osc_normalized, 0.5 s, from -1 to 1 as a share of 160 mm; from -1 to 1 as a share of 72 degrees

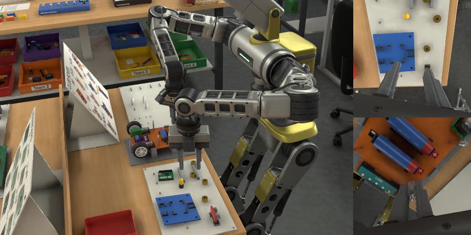R 355 -57 62, 0 0 -100, 73 -69 0, 11. L 436 317 150, 0 0 -100, -94 34 0, 38. Base. Camera 769 1293 948, -25 -81 -53, -95 32 -5

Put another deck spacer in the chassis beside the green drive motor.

[-0.001, 0.001, 0.077, 0.000, 0.000, 0.000, 0.58, 0.000, 0.000, 0.000, 0.000, 0.000, 0.000, 0.31, 0.000, 0.000, 0.000]
